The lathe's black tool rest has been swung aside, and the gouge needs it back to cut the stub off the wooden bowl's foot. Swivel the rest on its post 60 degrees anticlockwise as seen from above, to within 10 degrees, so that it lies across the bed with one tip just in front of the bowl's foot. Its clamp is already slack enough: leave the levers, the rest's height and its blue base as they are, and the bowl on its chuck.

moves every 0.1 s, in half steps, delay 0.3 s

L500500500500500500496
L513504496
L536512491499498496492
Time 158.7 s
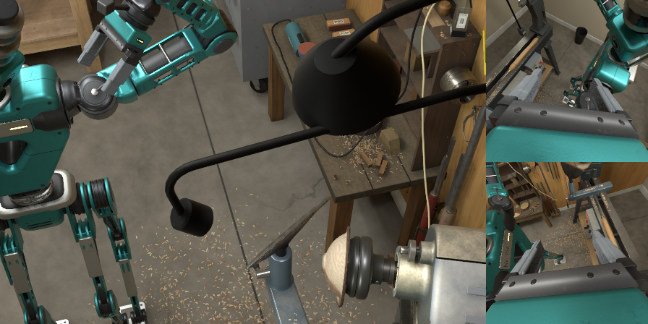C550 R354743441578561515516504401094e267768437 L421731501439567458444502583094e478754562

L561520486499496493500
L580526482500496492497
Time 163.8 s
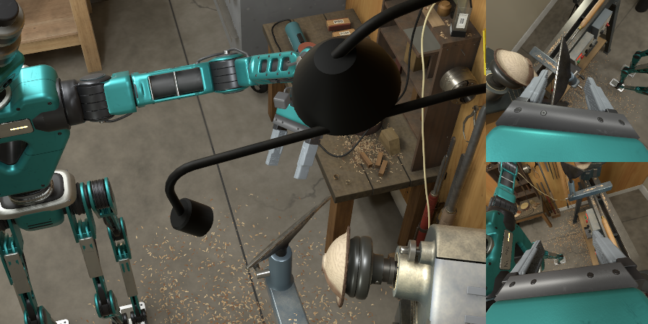C550 R354743441578561515516504401094e266768437 L516769468473577442434530569071e487768542

L531520512506496492500e500500497
L517510506e500502497
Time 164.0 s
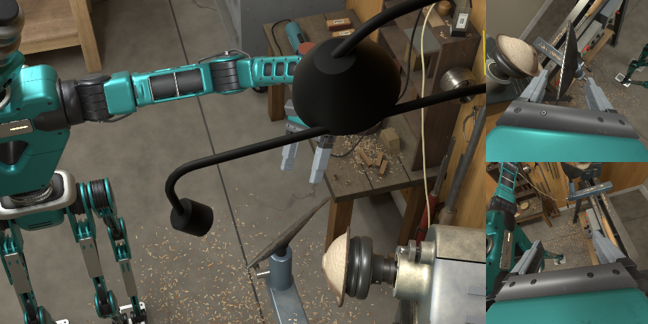C550 R354743441578561515516504401094e266768437 L522772469478579442434531569071e487768542

Le499500501
L500500500e499500501
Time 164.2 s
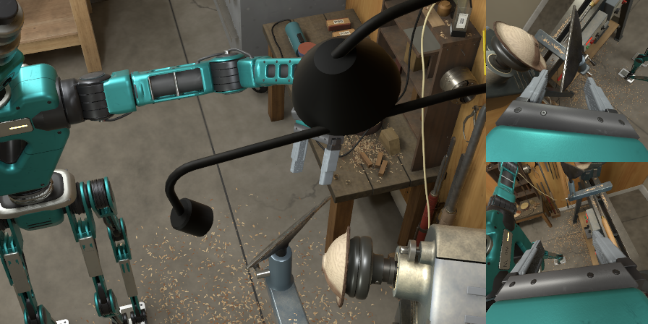C550 R354743441578561515516504401094e266767437 L528776471482581444435533568071e487767541

Le500500506
hold
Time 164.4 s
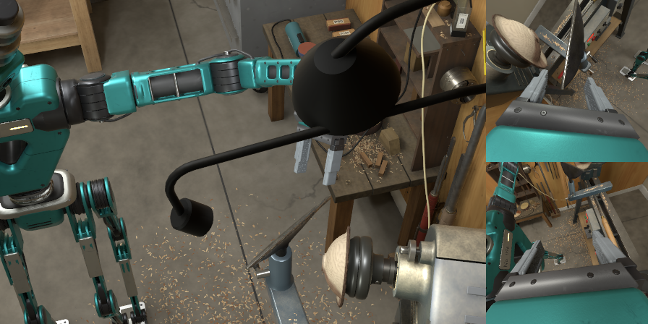C550 R354743441578561515516504401094e266768437 L529777471484582445435533568071e487767541

L500506497500500500485
L499526490
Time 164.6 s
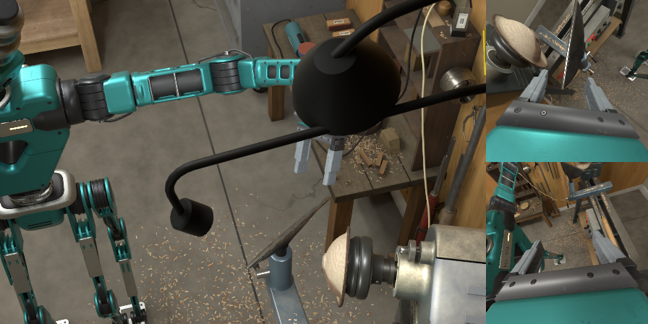C550 R354743441578561515516504401094e266768437 L529777471484582445435533568071e487767541

L496544484
L496552479
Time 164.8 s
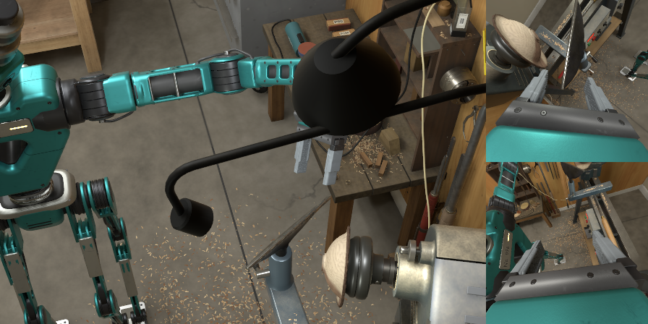C550 R354743441578561515516504401094e266768437 L529777471484582445435533568071e487767541

L495554477500500500495
L493550476
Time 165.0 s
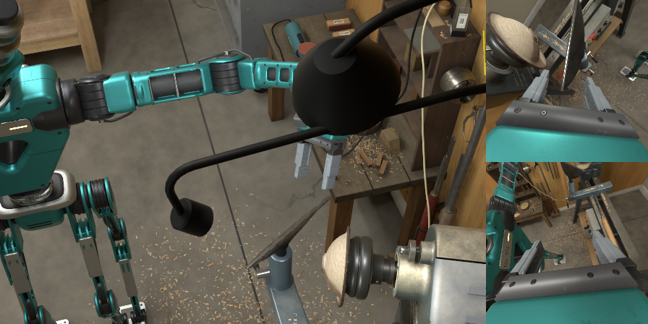C550 R354743441578561515516504401094e266768437 L529781470484582445435533568062e487768542

L495540480500500500488
L496526487
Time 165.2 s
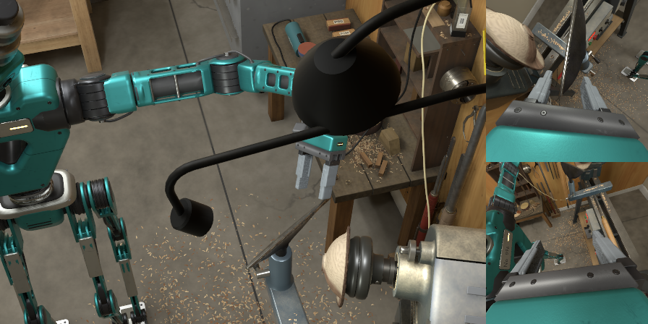C550 R354743441578561515516504401094e266768437 L528787467484582445435533568053e486769543

L499516493
hold
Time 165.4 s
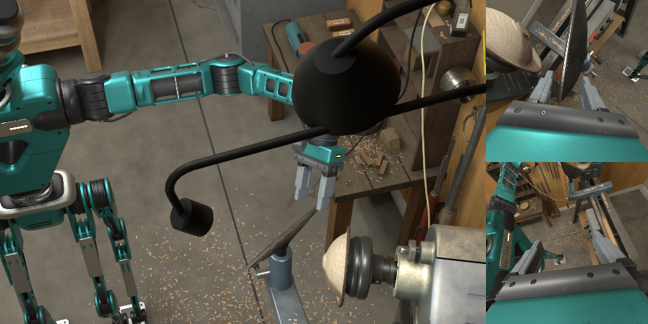C550 R354743441578561515516504401094e266768437 L528792465484582445435533568048e486770544

hold
L500498500500500500492
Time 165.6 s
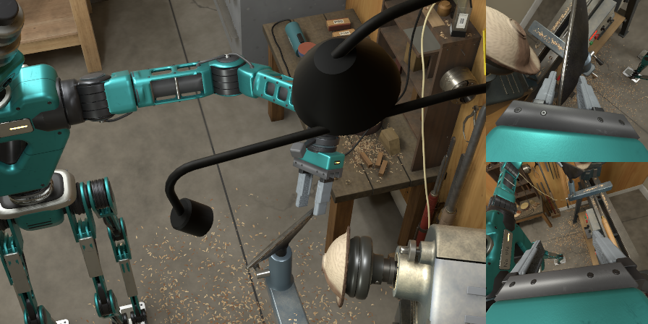C550 R354743441578561515516504401094e266768437 L527794464484582445435533568041e486770544

hold
hold
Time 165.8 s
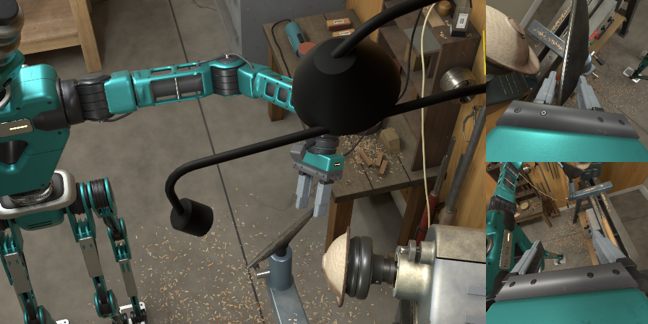C550 R354743441578561515516504401094e266768437 L527795463484582445435533568041e486770544

hold
L496498504499492499500
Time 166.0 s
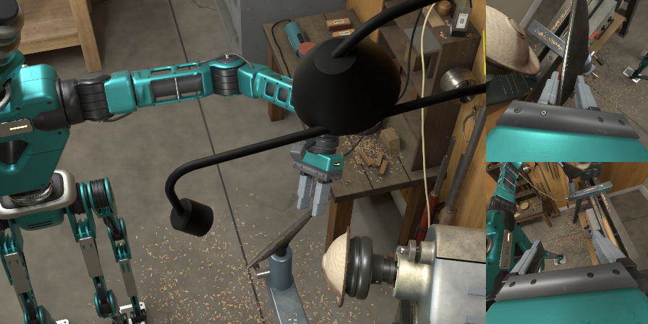C550 R354743441578561515516504401094e266768437 L527795463484582445435533568033e486770544

L494498508499482499500
L491498514500474500500
L487498518501470501500e488534534
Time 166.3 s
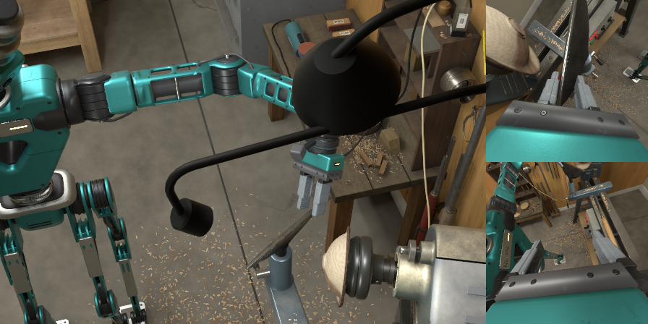C550 R354743441578561515516504401094e266768437 L527795463484582445435533568033e486770544

L483498522501466501500e488542531
L483498522501466501500e485542531
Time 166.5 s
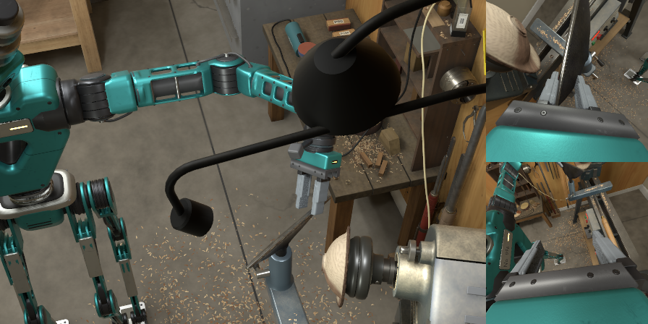C550 R354743441578561515516504401094e266768437 L527795464488582444431534564034e486772547

L480500519500466503500
L478502518500466503500
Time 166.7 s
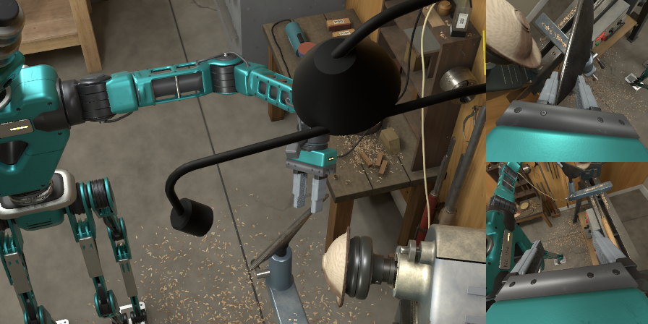C550 R354743440578561515516504401094e266768437 L526794465495582443424534555035e485775550

L477502517501466501500
L476502515503466503500
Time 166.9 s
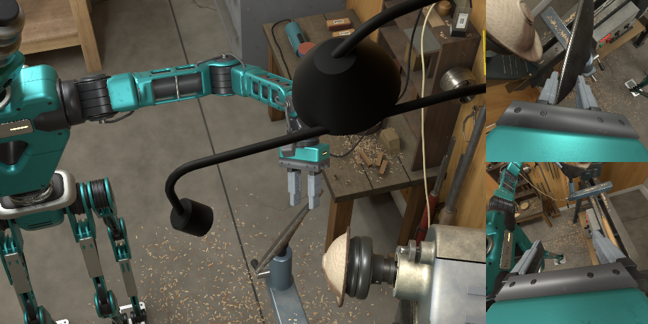C550 R354743440577561515516504401094e267768437 L524794467502582442417534545034e483780553

L474502514501466504500
L473502512501466504500
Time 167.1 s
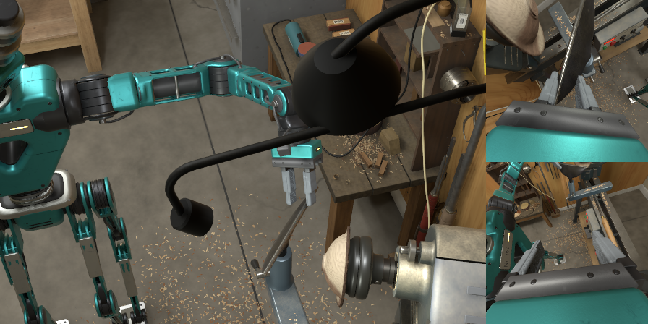C550 R354743440578561515516504401094e266768437 L523794468510581442412534533035e482783556

L473502512501466504500
L473502509501466501500
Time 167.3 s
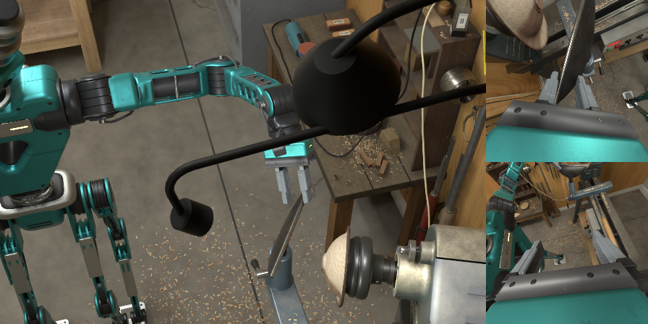C550 R354743440577561515516504401094e266768437 L521794470518581444409535522035e481784558

L473502507501466501500
L472502505501468504500
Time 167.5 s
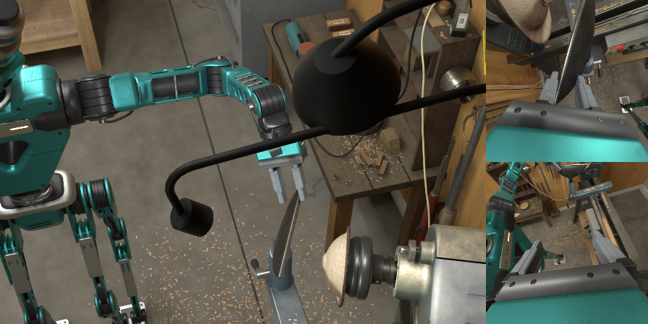C550 R354743440577561515516504401094e266768437 L519794471523581446407534512035e480786559

L472502502501470504500
L473500501500472503500
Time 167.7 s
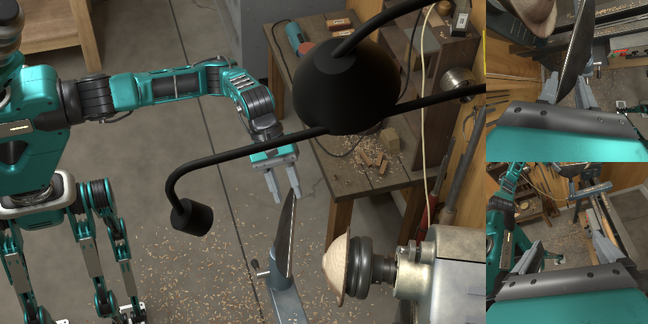C550 R354743440577561515516504401094e266768437 L517794471529581450406534500035e480786560

L477500500500478503500
L483502500501484501500
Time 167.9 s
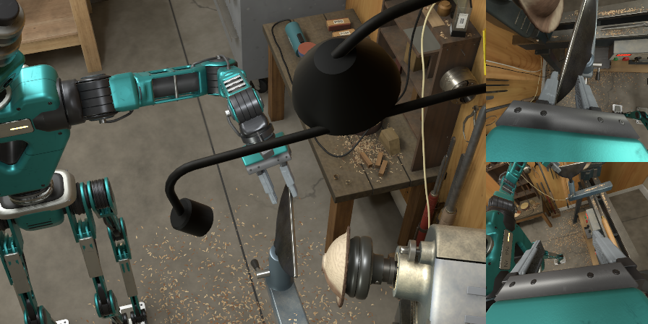C550 R354743441577561515516504401094e266768437 L514794472537581455407534485035e480786559

L486502500501492501500e503502489
hold
